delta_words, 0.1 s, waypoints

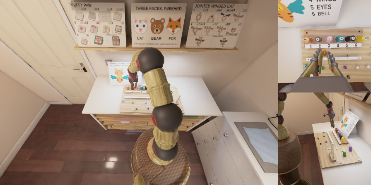R -52 777 671, 1 99 16, 100 -1 0, 17. Base. Camera 1812, 0 80 61, 100 0 0

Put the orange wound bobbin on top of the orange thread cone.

R left 72 up 7 away 49 cw 1 close 17 B500500501
